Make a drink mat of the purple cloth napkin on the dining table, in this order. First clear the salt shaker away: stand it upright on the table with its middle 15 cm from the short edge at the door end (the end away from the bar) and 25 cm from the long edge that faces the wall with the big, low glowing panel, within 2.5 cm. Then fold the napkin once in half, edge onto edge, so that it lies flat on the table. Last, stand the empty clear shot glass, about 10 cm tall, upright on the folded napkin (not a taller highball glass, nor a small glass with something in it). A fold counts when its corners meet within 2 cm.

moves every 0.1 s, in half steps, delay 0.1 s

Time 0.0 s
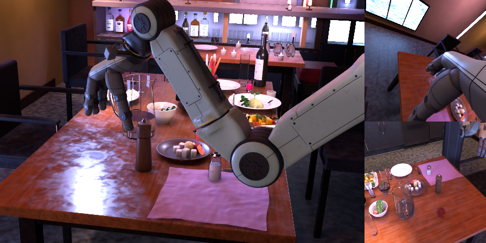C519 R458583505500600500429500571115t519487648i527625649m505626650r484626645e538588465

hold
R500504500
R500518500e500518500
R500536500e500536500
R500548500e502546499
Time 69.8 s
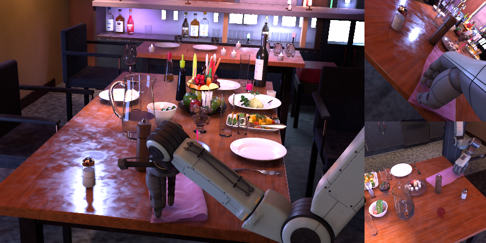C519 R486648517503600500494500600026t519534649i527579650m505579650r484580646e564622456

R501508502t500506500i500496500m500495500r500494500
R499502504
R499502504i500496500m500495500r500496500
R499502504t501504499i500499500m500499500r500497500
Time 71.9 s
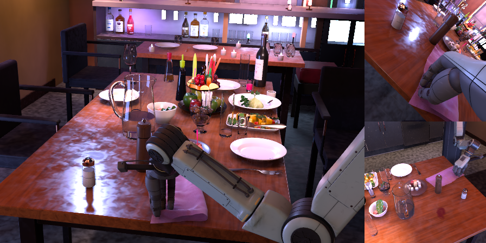C519 R486649519503600500494500600006t520545648i527571649m505571650r484567646e565622456

R501502496t500491500i500506500m500506500r500510500
R501502496t500492500i500505500
Rt499494500i500504501
R501502497
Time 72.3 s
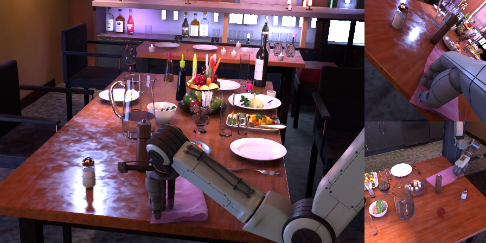C519 R486649518503600500494500600021t520537648i527576649m505577650r484577646e565622456

Ri501503501
R500498500
R500488500
R501476504500498500500t500497500i500505500m500503500r500504500
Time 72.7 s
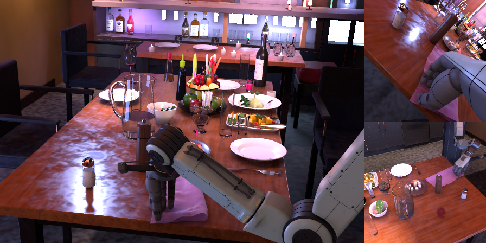C519 R486649517503600500494500600025t519533648i528578650m505577650r484578646e565622456

R503464508501494502500t500498501i500502500
R509460518501488502500
R515468531500480500500t501500500
R519478540498472501500
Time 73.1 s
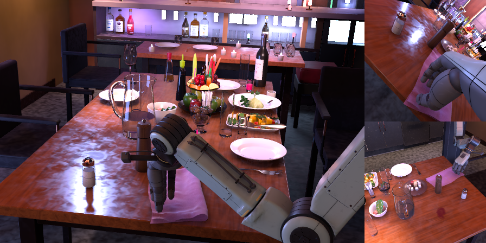C519 R487642519502600501489499599031t519531649i528581650m505580650r484581646e565622457

R521484546499468503500
R521484546501470502500
R519482542501472502500
R515486535499476503500
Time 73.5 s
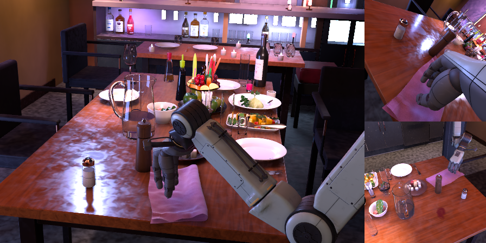C519 R492637530501600501464500593030t520531649i528581650m505580650r484582646e569623463

R511490526499484503500
R505494515501490502500
R502498506
hold
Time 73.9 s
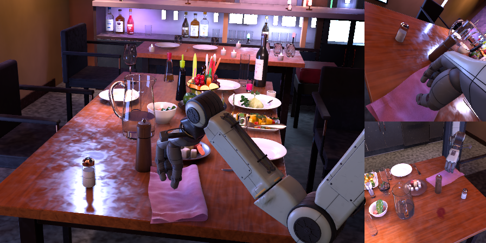C519 R494635535500600500454500589030t520531649i528581650m505580650r484582646e571623465

hold
R503502509500498500500t500503500i499495500m500496500r500496500
R507506525500494500500t500505500i499493500m500495500r500494500
R513510548500490500500i500493500m500494500r500494500
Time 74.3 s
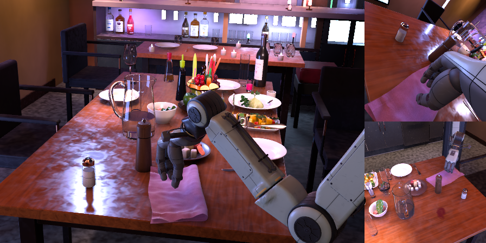C519 R495636536500600500452500588026t520533649i527578651m505578650r484579646e571623465

R520512567500486500500t500504500i500493499m500494500r500494500
R525514580500484500500t500504500i500493499m500494500r500494500
R525516587500482500500t500504500m500494500r500494500
R524516589500482500500t500504500
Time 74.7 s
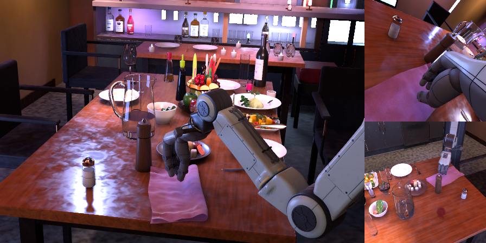C519 R499639552500600500443500582012t520538649i527569650m505571650r484571646e572621472

R525516587501482502500t499504500
R523516575503484501500t499504500
R517518560503488501500t500504499i500498500m500499499
R510528535t500501500i500500501m500500499
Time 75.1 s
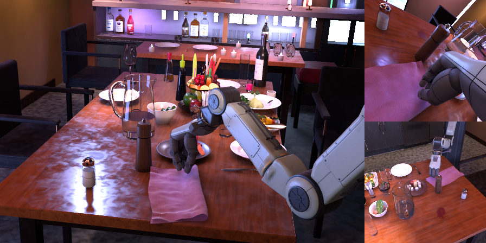C519 R504643569500600500433500574005t519543649i527568650m505568650r484569646e573617483

R507534512500498500500t500501500
R512524504i500501500m500501501
R518510504
R523500504
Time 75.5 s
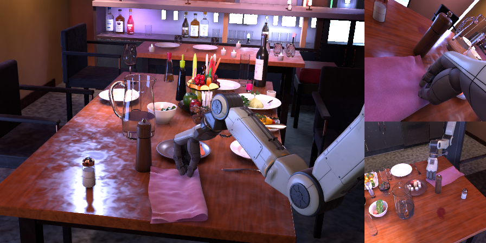C519 R507648573500600499431500572004t519545648i527568650m505568650r484569646e575616485

R523494504
R514474503
R504456499
R491456482500506500500
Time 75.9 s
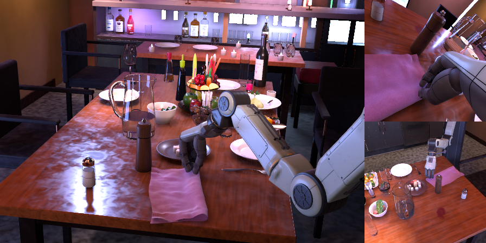C519 R511644574500600500431500573004t519545648i527568650m505568650r484569646e577617485

R481466464500514500500
R471476449500518500500
R466484442500520500500
R473492455499516498500
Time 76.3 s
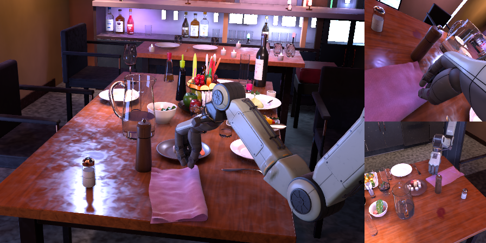C519 R505637563499600500441499581004t519545648i527568650m505568650r484569646e573618480

R483496472499510498500
R491498488
hold
hold
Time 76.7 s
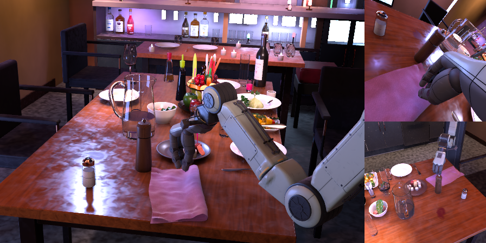C519 R503637560500600500445500584004t519545648i527568650m505568650r484569646e572619478

hold
R505494507501502502500t500496500i500503500m500503499r500503500
R511488519499506503500t500493500i500507500m500507499r500507500
R522476537497512503500t500490500i500510500m500510500r500510500
R532468554497518503500t500489500i500511500m500511500r500511500
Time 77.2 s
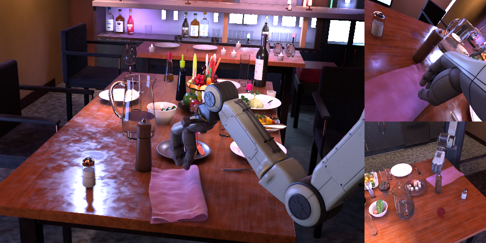C519 R504635563499600499448500585014t519540648i527573650m505573649r484573646e572617481

R542462568496524506500t500489500i500511500m500511500r500511500
R547456577496528508500t500489500i500511500m500511500r500511500
R551460582497528510500t500489500i500511500m500511500r500511500
R553466583497530510500t500489500i500511500m500510500r500510500
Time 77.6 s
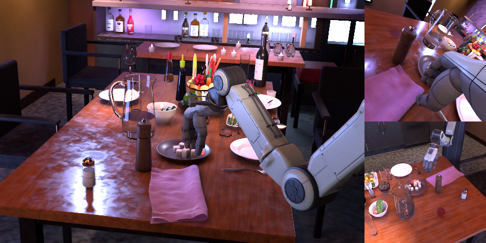C519 R512627576494600497462500593039t519528648i527585650m505586649r484586646e572613489

R553474583497532510500t500489500i500510500m500510500r500510500
R553480581500532511500t500492500i500507500m500507500r500507500
R552486579500532511500
R550488580500534511500
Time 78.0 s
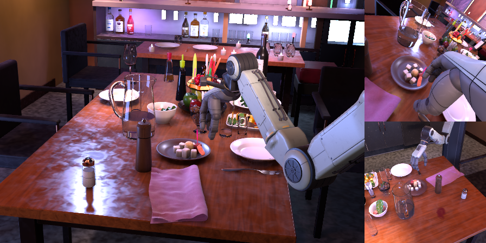C519 R524621594485599497485501599064t519515649i527598650m505598650r484599646e575607499

R550490580502534510500
R551492577504532511500
R551492577504532511500
R551494575504532511500
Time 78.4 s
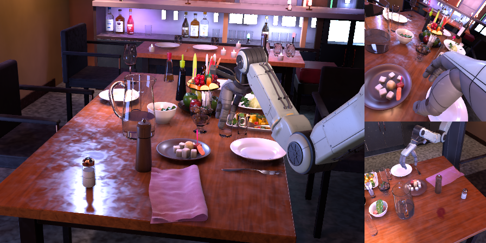C519 R537619614476597503513501599067t519513649i527599650m505599649r484600646e579599510

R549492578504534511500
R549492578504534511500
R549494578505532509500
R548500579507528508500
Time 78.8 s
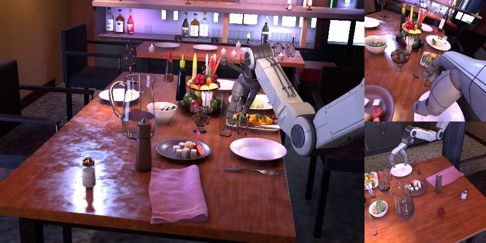C519 R546617629469595510535501594067t519513649i527599650m505599649r484600646e581593516

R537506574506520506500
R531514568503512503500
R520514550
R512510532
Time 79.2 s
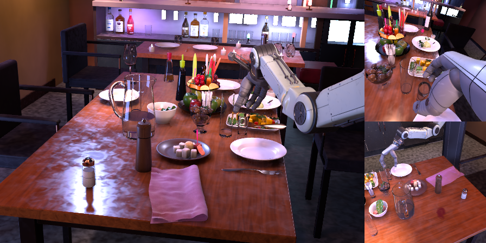C519 R556618646467593517549501587067t519513649i527599650m505599649r484600646e583581525

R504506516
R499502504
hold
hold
